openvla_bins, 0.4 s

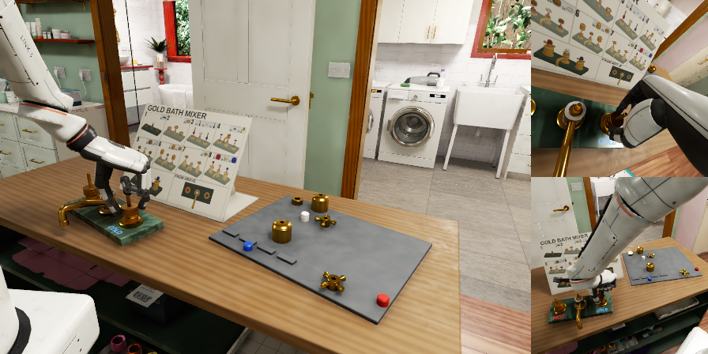R -340 70 872, -2 93 37, 86 -17 48, 23, tips 22 35 177, 22 96 179, 9 63 99, -14 59 89, -31 58 80. Base. Camera 464, 2 -93 -36

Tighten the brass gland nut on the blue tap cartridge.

128 128 128 128 128 128 19 109 138 128 148 119 128 128 128 128 128 128 128 128 128 128 128 128 128
